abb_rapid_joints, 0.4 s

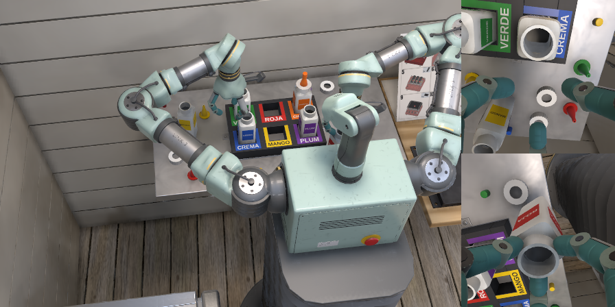R joints 115 26 -96 136 -99 93 122, 305 -81 192, 1 -1 -100, -73 68 -1, 31, tips 0 -24 146, 21 12 146, -19 12 145. L joints 97 49 -81 117 -122 124 -117, 427 225 194, 0 -1 -100, -80 -60 1, 50, tips 0 33 146, 29 -17 146, -29 -17 146. Torso joints 395. Base. Camera -661 318 1497, 58 -5 -81, -11 -99 -2
T_ROB_R: MoveAbsJ [115.2,26.1,-96.5,136.5,-98.9,93.0,121.9], vmax, fine, tool0;
T_ROB_R: g_MoveTo 31.3;
T_ROB_R: Set_thumb [0.0,-23.8,145.6];
T_ROB_R: Set_index [21.2,11.8,145.5];
T_ROB_R: Set_middle [-19.5,11.9,145.4];
T_ROB_L: MoveAbsJ [97.4,48.9,-81.4,117.4,-122.2,123.9,-116.7], vmax, fine, tool0;
T_ROB_L: g_MoveTo 50.3;
T_ROB_L: Set_thumb [0.0,33.1,145.9];
T_ROB_L: Set_index [28.7,-16.6,146.5];
T_ROB_L: Set_middle [-28.6,-16.9,146.3];
Set_torso [394.6];
Set_base [0.0,0.0,0.0];

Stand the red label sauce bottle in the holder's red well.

T_ROB_R: MoveAbsJ [115.0,10.5,-92.8,124.7,-96.4,93.0,131.6], vmax, fine, tool0;
T_ROB_R: g_MoveTo 16.8;
T_ROB_R: Set_thumb [0.0,-9.8,139.9];
T_ROB_R: Set_index [3.8,2.0,136.8];
T_ROB_R: Set_middle [-2.5,1.4,136.2];
T_ROB_L: MoveAbsJ [101.6,56.0,-88.8,102.3,-123.7,122.5,-138.7], vmax, fine, tool0;
T_ROB_L: g_MoveTo 50.1;
T_ROB_L: Set_thumb [0.0,32.6,145.9];
T_ROB_L: Set_index [28.5,-17.1,146.4];
T_ROB_L: Set_middle [-28.7,-17.0,146.3];
Set_base [0.0,0.1,0.0];
